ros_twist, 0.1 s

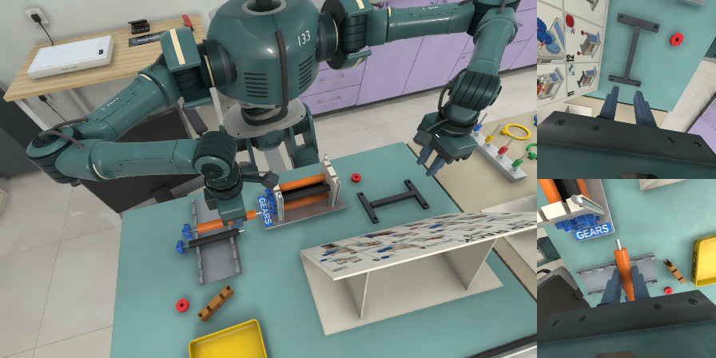R 382 -204 140, 0 0 -100, 100 -7 0, 19. L 410 269 141, 1 0 -100, -100 7 -1, 27. Base. Camera 690 -193 661, -59 14 -80, 32 95 -7

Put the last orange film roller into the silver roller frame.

right_twist: {linear: {x: -0.046, y: 0.241, z: 0.106}, angular: {x: 0.00, y: 0.00, z: 0.00}}
right_gripper: {position: 0.015}
left_twist: {linear: {x: 0.002, y: 0.033, z: 0.039}, angular: {x: 0.00, y: 0.00, z: 0.00}}
left_gripper: {position: 0.027}
cmd_vel: {linear: {x: 0.000, y: 0.000}, angular: {z: 0.00}}
